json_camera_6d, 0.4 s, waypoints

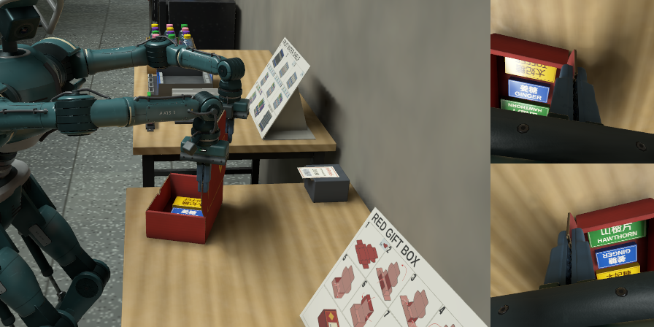R -104 57 1613, -6 92 39, -98 -12 13, 2. L -52 -74 1911, -6 92 40, 99 12 -12, 2. Base. Camera 1682, 4 -91 -41
{"right": {"position": [-0.104, 0.057, 1.613], "rotation": [-0.163, 0.381, -0.910, -0.985, -0.122, 0.125], "gripper": 0.002}, "left": {"position": [-0.052, -0.074, 1.911], "rotation": [0.157, -0.386, 0.909, 0.986, 0.118, -0.120], "gripper": 0.002}, "base": [0.000, 0.000, 0.000]}

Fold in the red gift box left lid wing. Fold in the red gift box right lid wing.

{"right": {"position": [-0.112, 0.056, 1.615], "rotation": [-0.361, 0.347, -0.866, -0.929, -0.209, 0.304], "gripper": 0.000}, "left": {"position": [-0.061, -0.074, 1.910], "rotation": [-0.043, -0.405, 0.913, 0.996, 0.049, 0.068], "gripper": 0.000}, "base": [0.000, 0.000, 0.000]}
